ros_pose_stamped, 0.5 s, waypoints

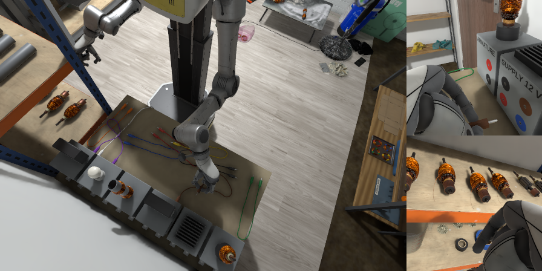R 327 -329 847, 12 17 -98, 82 -57 0, 13, tips 16 30 122, 18 72 124, 7 47 80, -11 44 71. L 603 470 888, 52 -3 -85, -6 -100 0, 0, tips 18 -40 122, 19 -62 123, 7 -48 68, -11 -47 60. Base. Camera 739 484 1720, -38 -13 -92, -49 87 8
right_pose: {position: {x: 0.3268, y: -0.3290, z: 0.8470}, orientation: {x: -0.881, y: -0.462, z: -0.093, w: 0.047}}
right_gripper: {position: 0.0135}
right_thumb: {thumb_x: 0.0163, thumb_y: 0.0299, thumb_z: 0.1218}
right_index: {index_x: 0.0181, index_y: 0.0718, index_z: 0.1239}
right_middle: {middle_x: 0.0067, middle_y: 0.0472, middle_z: 0.0801}
right_ring: {ring_x: -0.0107, ring_y: 0.0439, ring_z: 0.0711}
left_pose: {position: {x: 0.6032, y: 0.4703, z: 0.8880}, orientation: {x: 0.962, y: -0.029, z: 0.272, w: 0.009}}
left_gripper: {position: 0.0000}
left_thumb: {thumb_x: 0.0180, thumb_y: -0.0401, thumb_z: 0.1219}
left_index: {index_x: 0.0190, index_y: -0.0616, index_z: 0.1230}
left_middle: {middle_x: 0.0072, middle_y: -0.0483, middle_z: 0.0678}
left_ring: {ring_x: -0.0107, ring_y: -0.0466, ring_z: 0.0604}
base: {forward: 0.0000, left: 0.0000, turn_left: 0.000}

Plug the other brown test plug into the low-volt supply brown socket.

right_pose: {position: {x: 0.3271, y: -0.3289, z: 0.8469}, orientation: {x: -0.881, y: -0.462, z: -0.093, w: 0.047}}
right_gripper: {position: 0.0137}
right_thumb: {thumb_x: 0.0165, thumb_y: 0.0293, thumb_z: 0.1218}
right_index: {index_x: 0.0181, index_y: 0.0716, index_z: 0.1239}
right_middle: {middle_x: 0.0069, middle_y: 0.0474, middle_z: 0.0794}
right_ring: {ring_x: -0.0107, ring_y: 0.0440, ring_z: 0.0703}
left_pose: {position: {x: 0.6474, y: 0.4811, z: 0.8737}, orientation: {x: 0.962, y: 0.023, z: 0.271, w: -0.006}}
left_thumb: {thumb_x: 0.0190, thumb_y: -0.0529, thumb_z: 0.1169}
left_index: {index_x: 0.0209, index_y: -0.0489, index_z: 0.1171}
left_middle: {middle_x: 0.0072, middle_y: -0.0493, middle_z: 0.0668}
left_ring: {ring_x: -0.0107, ring_y: -0.0466, ring_z: 0.0594}
base: {forward: 0.0001, left: 0.0000, turn_left: 0.000}
